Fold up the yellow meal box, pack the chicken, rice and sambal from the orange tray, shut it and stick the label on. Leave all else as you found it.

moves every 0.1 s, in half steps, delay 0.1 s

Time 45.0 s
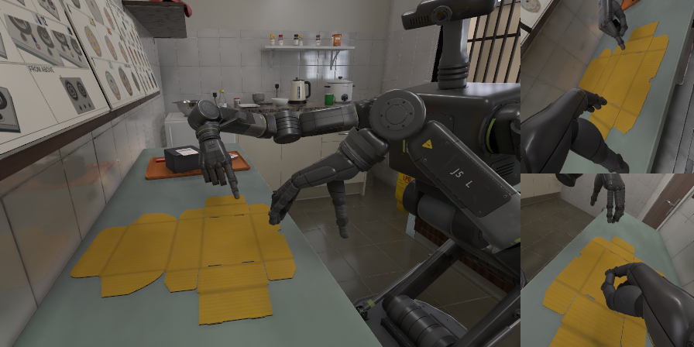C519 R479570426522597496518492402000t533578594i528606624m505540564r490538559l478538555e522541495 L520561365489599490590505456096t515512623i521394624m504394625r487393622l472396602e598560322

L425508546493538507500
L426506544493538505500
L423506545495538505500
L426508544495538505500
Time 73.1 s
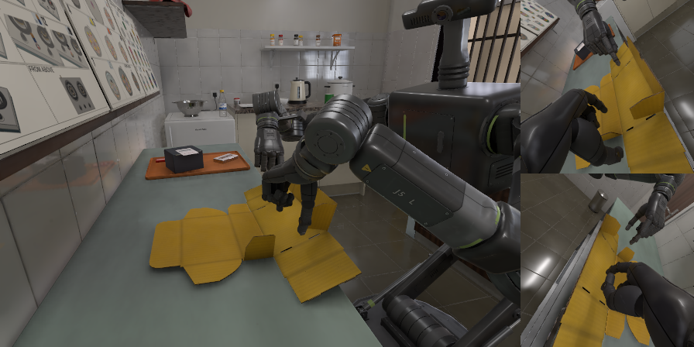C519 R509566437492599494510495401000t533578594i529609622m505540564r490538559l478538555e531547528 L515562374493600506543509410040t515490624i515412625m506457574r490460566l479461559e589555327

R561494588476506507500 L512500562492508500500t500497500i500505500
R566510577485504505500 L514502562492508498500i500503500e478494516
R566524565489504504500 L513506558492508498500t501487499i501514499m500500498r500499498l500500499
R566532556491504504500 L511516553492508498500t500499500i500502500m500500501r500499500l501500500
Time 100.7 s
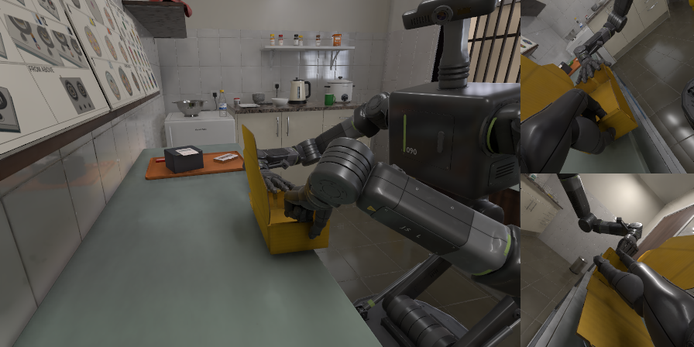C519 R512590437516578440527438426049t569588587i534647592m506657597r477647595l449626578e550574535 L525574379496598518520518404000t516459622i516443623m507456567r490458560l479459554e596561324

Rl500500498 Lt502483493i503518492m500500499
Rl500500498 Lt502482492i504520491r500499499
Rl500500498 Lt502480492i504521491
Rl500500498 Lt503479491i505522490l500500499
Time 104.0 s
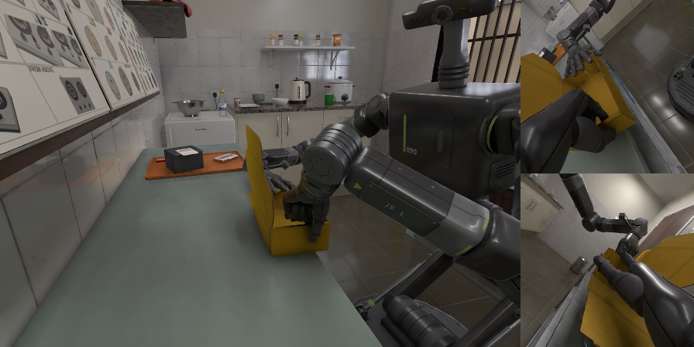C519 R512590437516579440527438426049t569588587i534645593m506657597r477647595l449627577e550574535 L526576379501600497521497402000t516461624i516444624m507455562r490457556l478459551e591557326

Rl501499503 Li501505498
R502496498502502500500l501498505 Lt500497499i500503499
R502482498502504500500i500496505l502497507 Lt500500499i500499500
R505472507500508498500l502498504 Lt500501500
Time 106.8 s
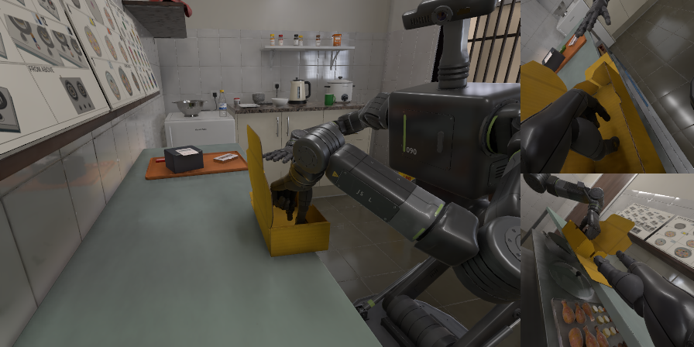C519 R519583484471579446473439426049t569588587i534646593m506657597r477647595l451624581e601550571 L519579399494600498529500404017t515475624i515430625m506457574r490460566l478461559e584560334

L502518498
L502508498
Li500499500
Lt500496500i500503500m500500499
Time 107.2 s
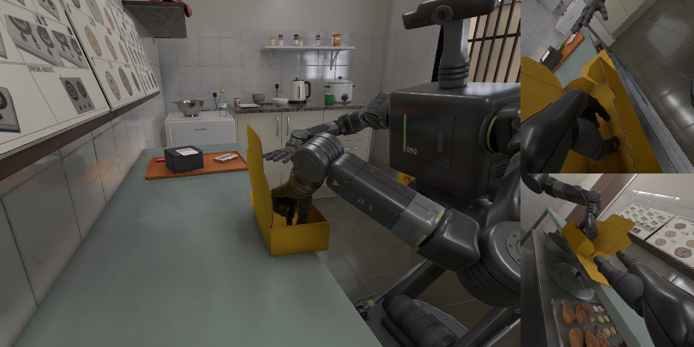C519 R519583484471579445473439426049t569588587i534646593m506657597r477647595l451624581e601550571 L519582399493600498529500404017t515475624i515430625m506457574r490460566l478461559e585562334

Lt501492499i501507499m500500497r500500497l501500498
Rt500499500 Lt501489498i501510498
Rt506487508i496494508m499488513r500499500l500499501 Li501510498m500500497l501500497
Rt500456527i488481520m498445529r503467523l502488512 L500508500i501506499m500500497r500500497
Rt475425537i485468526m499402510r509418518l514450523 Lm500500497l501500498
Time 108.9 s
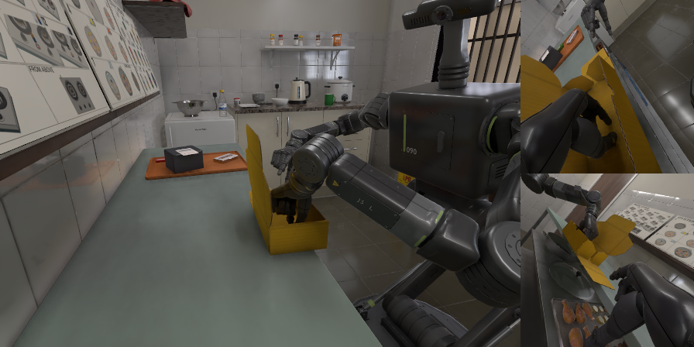C519 R519583484471579445473439426072t515487623i515605624m506544575r490540567l478539560e601550571 L519582399493600498529500404005t515467623i516438624m506455565r490458558l478459552e585562334

Li499495502m500500504r500501503l501501503
Lt500506502r500501503
Lm500500503l500501502
Lr500500502
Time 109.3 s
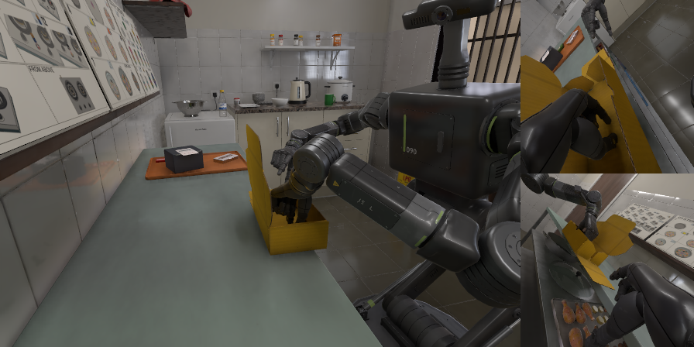C519 R519583484471579445473439426072t515487623i515605624m506544575r490540567l478539560e601550571 L519582399493600498529500404009t515470623i516437624m507456570r490459562l479460556e585562334

R499510496 Lm500500502l500500501
R493534486500502500500 Ll500500501
R488554477 Lr500500501
R487556473502502500500 Lm500500501
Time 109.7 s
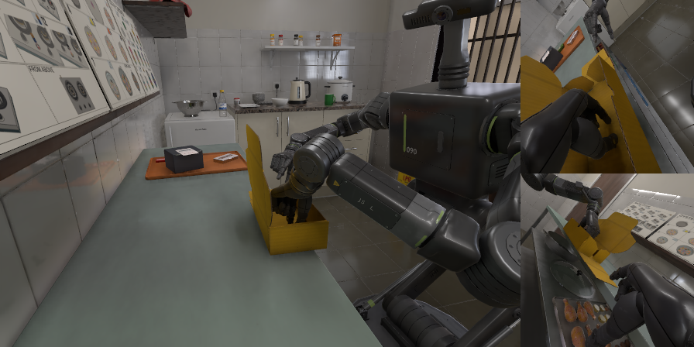C519 R518588483471579446472439426072t515487623i515605624m506544575r490540567l478539560e600552571 L519582399493600498529500404009t515470624i515436625m507456572r490459563l478461558e585562334

R490546469502502500500 Lr500500501
R495526466
R499506465 Lt500505501i500495501l501500501
R500488471
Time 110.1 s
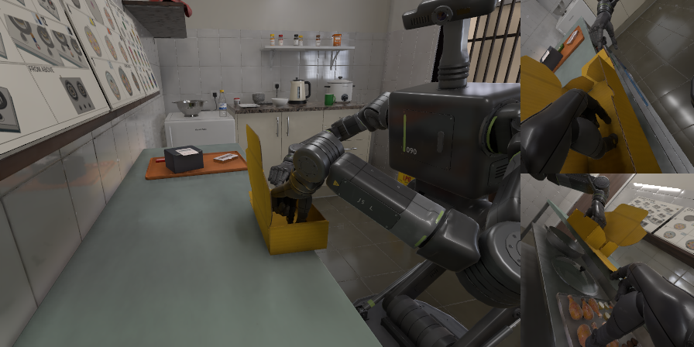C519 R516596476470579446471439426072t515487623i515605624m506544575r490540567l478539560e594556569 L519582399493600498529500404009t515470624i515436625m507456572r490459564l478461558e585562334

R502476480
R502466488
R502460492t500509502i500492502
R500452490t500512503i500488503m500500499r500501499
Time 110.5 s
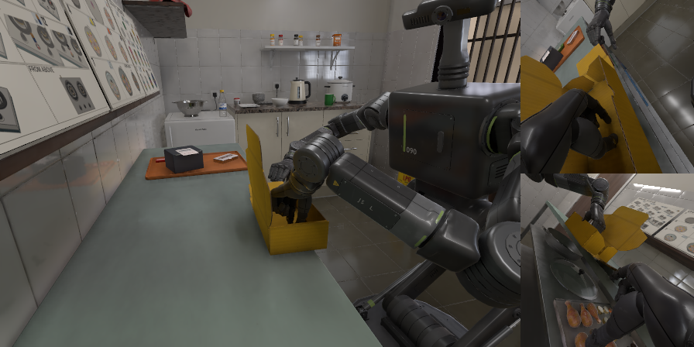C519 R517591473470579447472439426072t515488623i515605624m506544575r490540567l478539560e590553570 L519582399493600498529500404009t515470624i516436625m507456572r490459565l479461559e585562334

R500450482498500500500t500521504i500479504m500500497r500500497l501500498
R500448469496496497500t501531502i501470501
R498448461493492496500t501528500i501473499m500500497r500500497l501500497
R498450453491488496500t501530497i502473496m500500497r500500497e457492491
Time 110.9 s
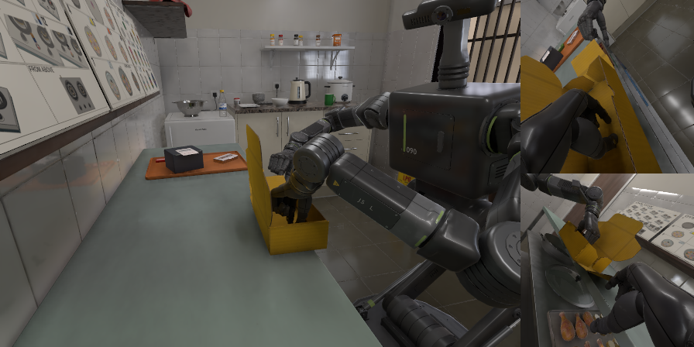C519 R517581468472579445472438426031t516514627i516576628m506544572r490540564l479540558e586545571 L519582399493600498529500404009t515470624i516436625m507456572r490459565l479461559e585562334

R498456451491486496500t499490498i499514498m500500502r500500502l500500502e458506487
R499464453490484498500t499478498i498529498m500500502r500500502l500500502e461522482
R499468455490484498500t499484500i497528499e466536479
R500470449488482498500t500506499i498500499m500500502r500501501l500500501
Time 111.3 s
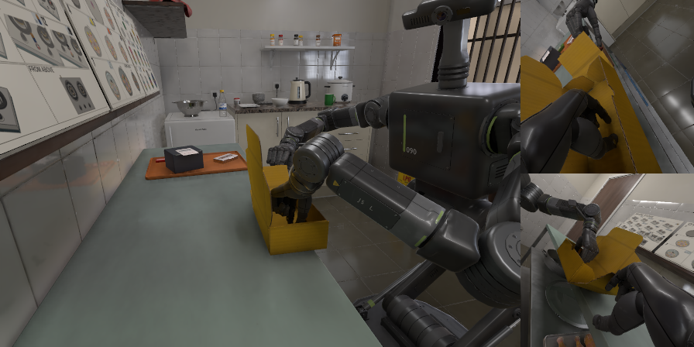C519 R516573459480575437478434428037t515512625i515585625m506544572r490540565l479539559e577545568 L519582399493600498529500404009t515470624i516436625m507456572r490459565l479461559e585562334

R500470443490480498500t500500499i499500499
R500476439490478498500t500497499
R501480437492478498500t500496500i501502500
R500486439494478499500
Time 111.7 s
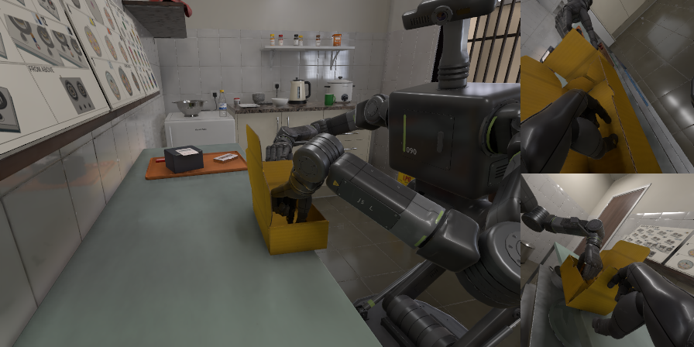C519 R517568447491571430487430430038t515512624i514586624m506544574r491540566l479539559e568556561 L519582399493600498529500404009t515471624i516436625m507456572r490459565l479461559e585562334

R500488439496478501500t500501500i501499501
R501494445502480500500t500503500i501494501
R502498451508480500500t500504500i500494501
R500500461516482501500i500494500
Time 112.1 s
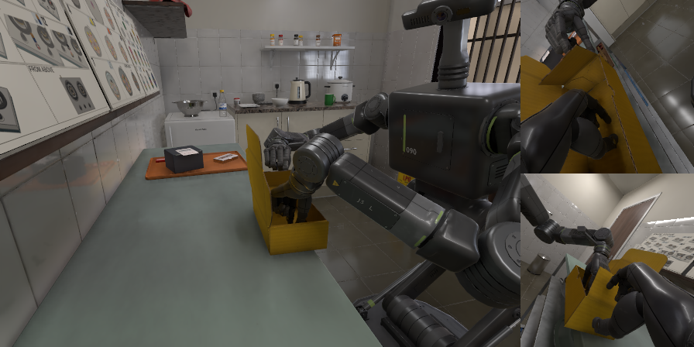C519 R517567436502571429497429429033t515514624i515581625m506544574r491540566l479539559e558565550 L519582399493600498529500404009t515471624i516436625m507456572r490459565l479461559e585562334

R499504467524482503500t500503500i500495500
R499504475528486504500t500503500i500495500e451470470
R500506480531490506500t500503500i500495500
R501506484531492506500t500504500i500495500
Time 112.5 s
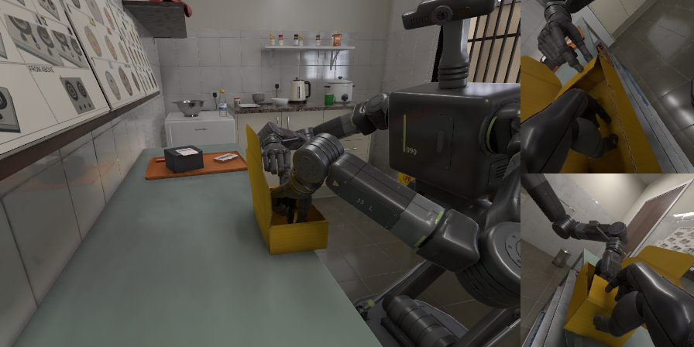C519 R517569430509581443507442419026t515518625i515575625m506544574r491540566l479539559e547563541 L519582399493600498529500404009t515471624i516436625m507456572r490459565l479461559e585562334

R502506488531492506500t500500499i500499500
R502506490533492509500t501506499i501494499m500500499
R502508490533494509500t501507499i501493499m500500497r500500498l500500498
R502510492533496509500t501508499i501492499r500500497
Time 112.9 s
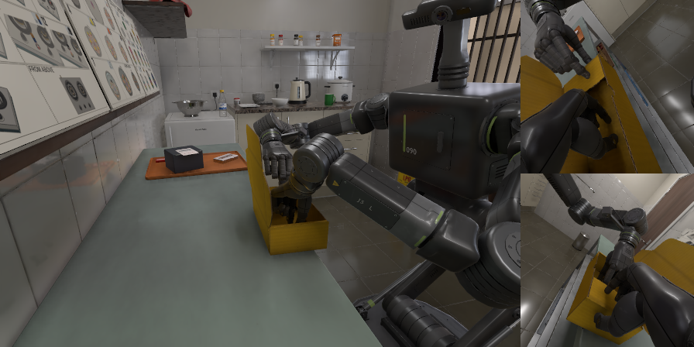C519 R516571429507593463515463408021t515521624i515571625m506544574r491540566l479539559e539557535 L519582399493600498529500404009t515471624i516436625m507456572r490459565l479461559e585562334

R499512494533496507500t500506499i500495499m500500497l500500497
R498514498531496506500t499506499i500496499m500500497r499500497
R498514500531498506500m500500497r499500497l500500498
R500512500524498505500t499502500i500499500m500500497l500501498
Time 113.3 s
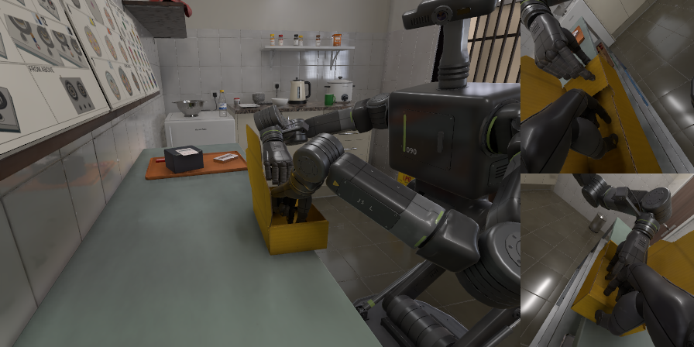C519 R516574429503599486518485403014t516526623i516566624m506544569r490540562l479540556e533552529 L519582399493600498529500404009t515470624i516436625m507456572r490459565l479461559e585562334

Rr500501498
Rt500499501i499501501r500501499
Rt500498501i499502501m500500501r500501501l501500501
Rm500500502r500500502
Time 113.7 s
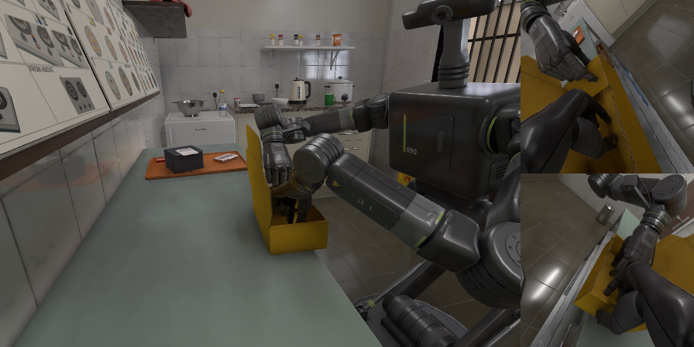C519 R516575429502600493519493402014t515526624i515566625m506544567r490541560l478541555e531550525 L519582399493600498529500404009t515470624i516435625m507456572r490459565l479461559e585562334

R500500500504500501500t500500501m500500506r500499505l501499504
R500500502508500502500t500501500i500501500m500500506r500499505l500499504
R500500502512500502500t500503500i500498500
R500500502512500502500t501508498i501493498m500500501r500500501l500500501
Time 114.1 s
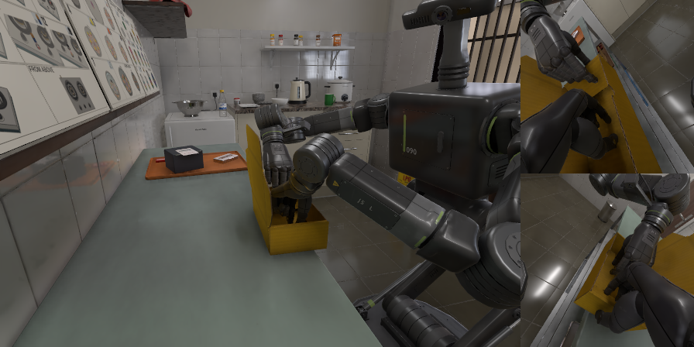C519 R515575430501600497519496402015t515526625i515569625m506543573r490540565l479539559e531549525 L519582399493600498529500404009t515470624i516435625m507456572r490459565l479461559e585562334

R500502502512500502500m500500498r500500498l500500499
R500502502512500502500i501492499l500500498
R500500502512500502500r500501498
R500500502512500502500t500503499m500500499
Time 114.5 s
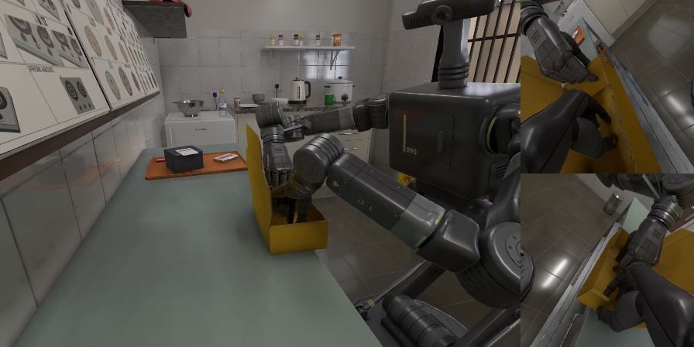C519 R515575430499600505519505402007t516532623i516565625m506543571r490540564l478539558e529548522 L519582399493600498529500404009t515470624i516435625m507456572r490459565l479461559e585562334

R502500502512500502500t500505499i501493498r500501499l501500499
R502500502512500502500i501493498m500501499r500500499
R499498504502500500500t500505499i501492498
R499496504488500498500t500505499i501491498m500500499r500500499l500500499
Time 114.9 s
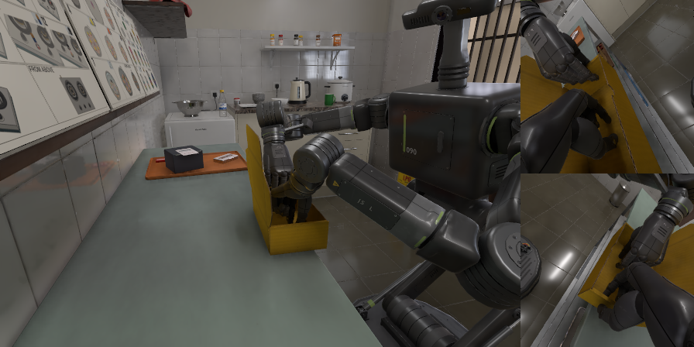C519 R515576431498599513519513403003t516535622i516563625m506544570r490541563l479539557e527546519 L519582399493600498529500404009t515470624i516435625m507456572r490459565l479461559e585562334

R501494506478500498500t500507498i501489497m500500499r500500499e516510534
R501492506474500497500t500508498i501488496
R501492506475500495500t500510497i501488496m500500499r500500499l500501499
R499492504476500495500t501511497i502487496
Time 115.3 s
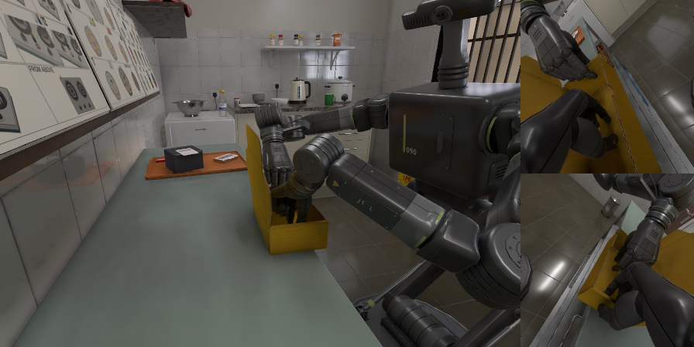C519 R515575431500600498519498402001t516536623i516560624m506544569r490541562l479539556e530548525 L519582399493600498529500404010t515471624i516435625m507456572r490459565l479461559e585562334

R499490504476502495500t501512496i502486495m500500499r500501499
R501490504475502495500t502513496i503484495
R502492502482500496500t502515495i503483494m500500499r500501499l501500499
R500492500492500500500t502516494i503482493
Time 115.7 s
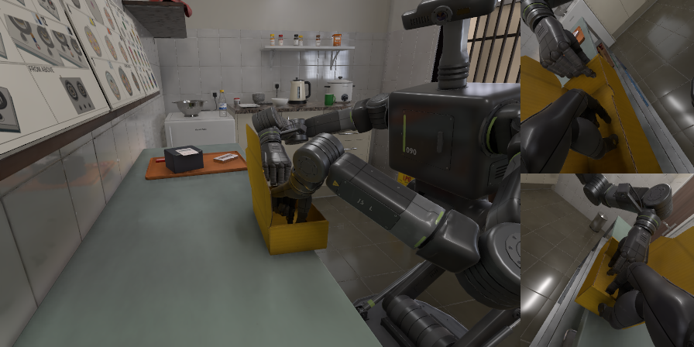C519 R515575432504598482518481403000t516537623i516560625m507544568r490542561l478540555e534552531 L519582399493600498529500404010t515471624i516435625m507456572r490459565l479461559e585562334

Rt502518493i503480492m500500499r500500499
Rt502519493i504479492l500500499
Rt502520492i504479491m500501499r500500499
Rt502522491i503477490
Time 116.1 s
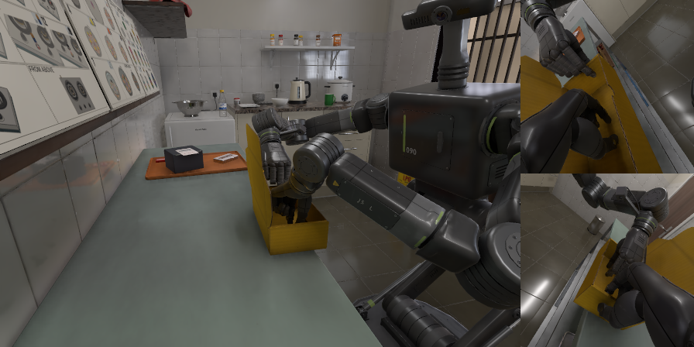C519 R514574432503598480518480404000t517537623i520559625m507544567r490542560l479540554e535552532 L519582399493600498529500404011t515472624i516435625m507456572r490459565l479461559e585562334

R504498499506498499500t500523490i499476488m500501498r499501498l500500499
R505504497514498501500t500522491i501477490m500500498l500501498
R501506496522500504500t502518493i503482493m500500497r500501498
R503508496524500505500t502515495i503485495r500501498
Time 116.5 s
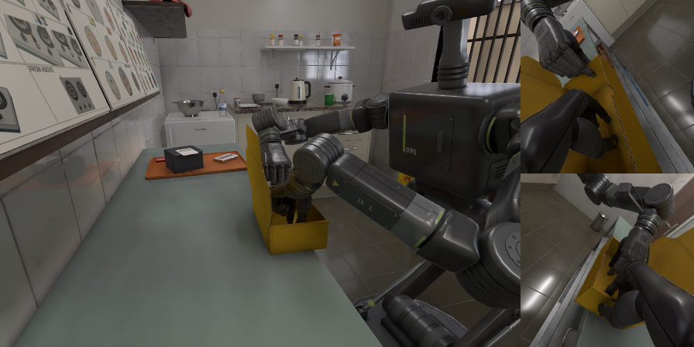C519 R515575431503599486519486403000t516537623i516558625m507545565r490542558l478541552e534552530 L519582399493600498529500404011t515471624i516435625m507456572r490459565l479461559e585562334

R503512496524500505500t502513496i502487496l500501499
R502516498524500505500t502512496i502489496
R502518500518500504500t501512496i501490496r500500499
R500518502510500500500t501511496i501491497m500501499
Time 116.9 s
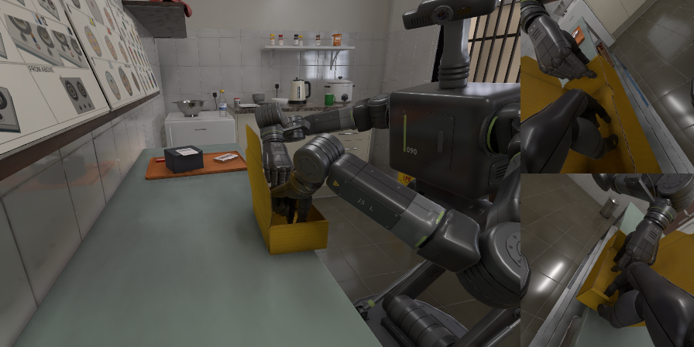C519 R515575431499600501519501402001t516536624i516558625m507544563r490543557l478542551e530548525 L519582399493600498529500404011t515471624i516435625m507456572r490459565l479461559e585562334

R502516502i501492498
Rt501511497
Rt501510497i501493498
R502516502506500499500t501509497i501494498
R502518502508500500500t501509498i501495499
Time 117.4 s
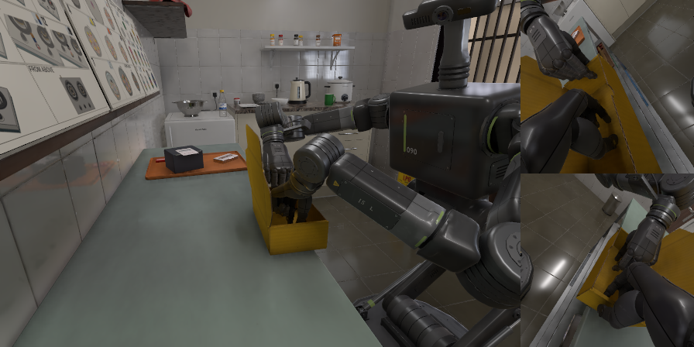C519 R515575431499600503519503402002t516535624i516558625m507545563r490543556l478542551e529548523 L519582399493600498529500404011t515471624i516434625m507456572r490459565l479461559e585562334

R502520502510500502500t501508498
R502522502512500502500
hold
R502514502506500499500m500499501
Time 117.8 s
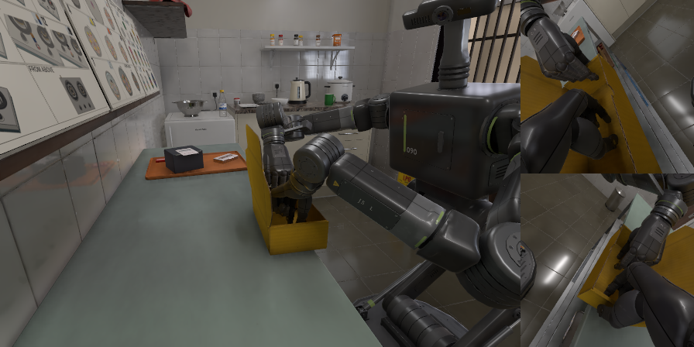C519 R515576431498600508519508402003t516535624i516560625m507545563r490543556l478542551e528547521 L519582399493600498529500404011t515471624i516434625m507456572r490459565l479461559e585562334

Rl501499500
R501514504
R500498500500500500500
hold
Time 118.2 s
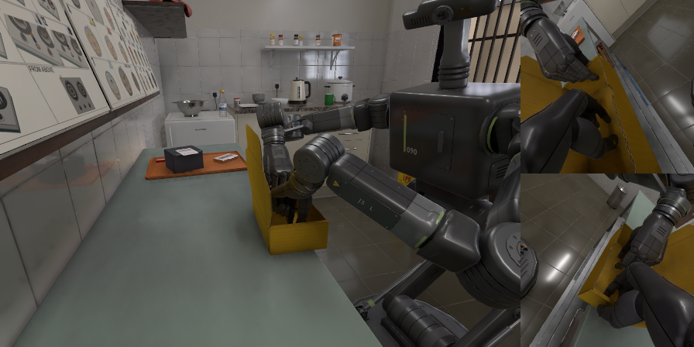C519 R515576431498600510519510402002t516535624i516560625m507545563r490543556l478541551e528546520 L519582399493600498529500404011t515471624i516434625m507456572r490459565l479461559e585562334

hold
hold
hold
R502498500
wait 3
Rt500505499i500496499r500500501
Rt500501500i500499500r500499500
Rt500499500i500501500r500500499
Rt500499500i500502500r500500499
Rt500498500i500502500
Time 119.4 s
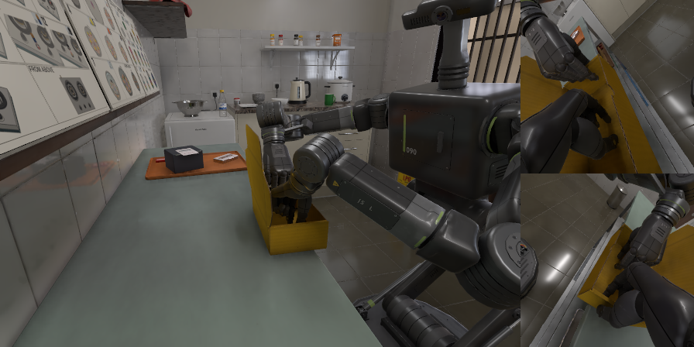C519 R515576431498600509519510402004t516534625i516561626m507544563r490542556l479541551e528546521 L519582399493600498529500404011t515471624i516435625m507456572r490459565l479461559e585562334

Rt500497500i500503500
Rt500495500i500505500m500500502r500499502l500499502
Rm500497504r500498506l500499503
Rt499497500i499503499m500499507r500500505
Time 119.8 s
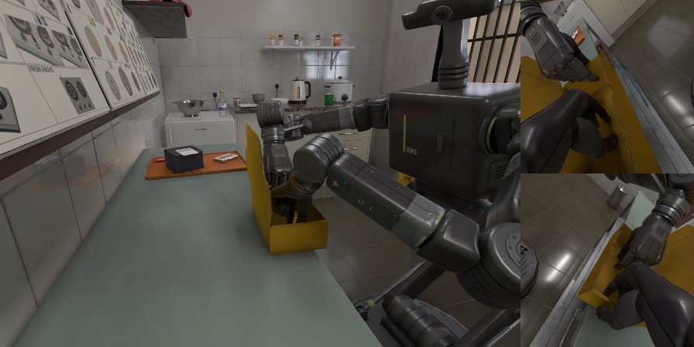C519 R515576431498600510519510402009t516531625i516565626m507544564r490542556l479541551e528546520 L519582399493600498529500404011t515471624i516435625m507456572r490459565l479461559e585562334

Rm500500506r500499503l501499505
Rm499501506r500500502
Rm499500502r500500502l500500503
R500500500m500500502r500500502l500500502
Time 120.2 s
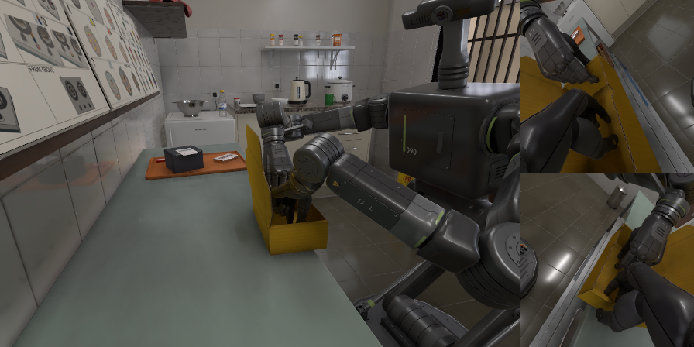C519 R515576431498600510519510402013t515528625i515569625m507543571r490541562l479539556e528546520 L519582399493600498529500404011t515471624i516435625m507456572r490459565l479461559e585562334

R496504501498500500500i499499500m500500502r500500502l500500502
R494504501i500498500r500500502
R492496500496500497500r500500502
R492490500i500497500
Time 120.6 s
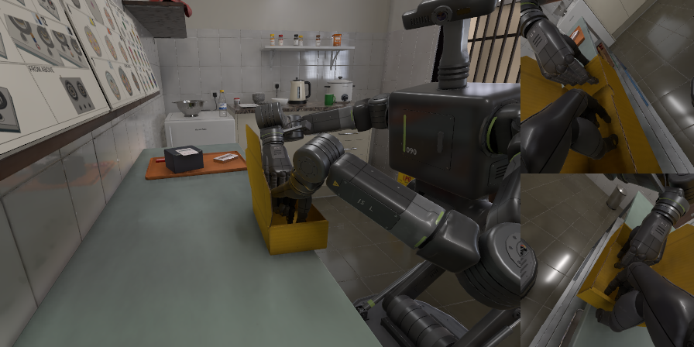C519 R514576431498600509519509402013t515528625i515569625m506543573r490541564l479539559e528547521 L519582399493600498529500404011t515471624i516434625m507456572r490459565l479461559e585562334

R496492501498500500500i500497500m500501501r500499501
hold
Ri500497500
Rt500505500i500499500
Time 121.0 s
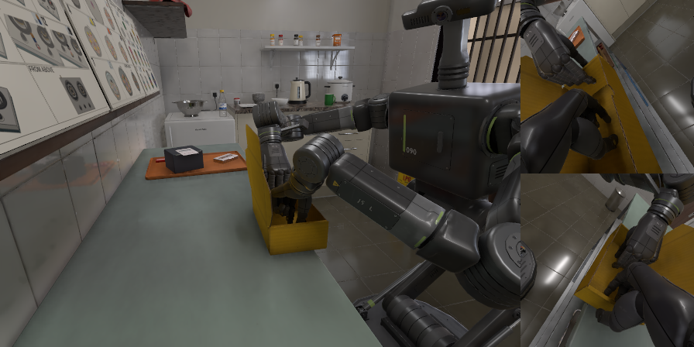C519 R513575431499600507519507402013t515528625i515568626m506544574r490540566l479539559e528547521 L519582399493600498529500404011t515471624i516434625m507456572r490459565l479461559e585562334

Rt500508498i501492498m500500499
Rm500500498r500500499l500500499
Rt500506498i501491498m500500497r500500498l500500498
hold
